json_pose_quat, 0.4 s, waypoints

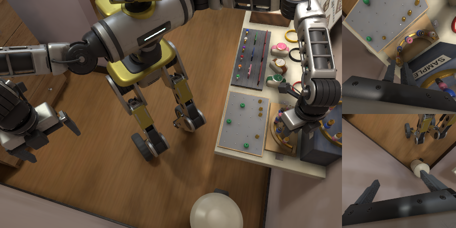R 252 -392 271, 0 0 -100, 0 100 0, 110. L 547 187 106, 1 0 -100, 24 97 0, 20. Base. Camera 627 -238 812, -43 20 -88, 56 82 -9
{"right": {"position": [0.252, -0.392, 0.271], "rotation": [0.000, 0.000, -1.000, 0.000], "gripper": 0.110}, "left": {"position": [0.547, 0.187, 0.106], "rotation": [0.003, 0.121, 0.993, 0.000], "gripper": 0.020}, "base": [0.000, 0.000, 0.000]}

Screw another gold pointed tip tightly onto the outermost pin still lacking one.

{"right": {"position": [0.252, -0.392, 0.272]}, "left": {"position": [0.476, 0.211, 0.124], "rotation": [-0.001, -0.147, 0.989, -0.002]}}
